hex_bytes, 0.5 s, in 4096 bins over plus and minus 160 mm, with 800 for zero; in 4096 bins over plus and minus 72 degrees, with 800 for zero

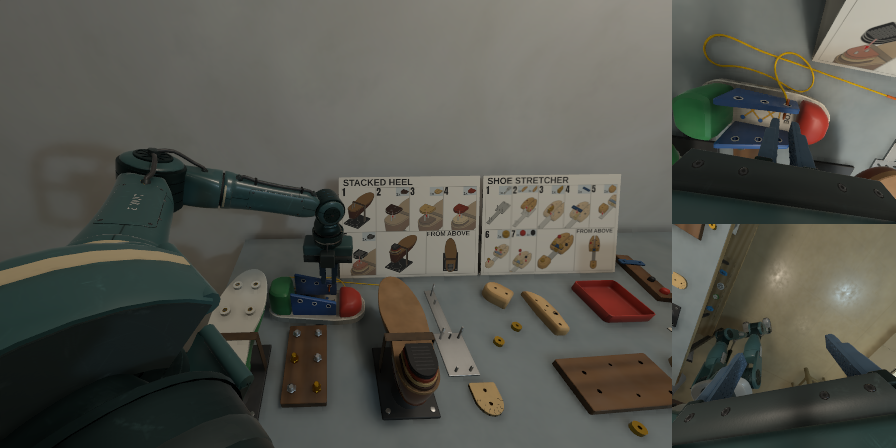R 455 188 -185, 0 100 0, 73 0 -68, 110. L -18 488 471, 0 100 0, 100 0 -2, 14. Base. Head 43 34. Camera 588, 0 56 83, 100 0 0

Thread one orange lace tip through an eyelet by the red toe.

80080080080080080000081480D90F800800800DE9800800800800800
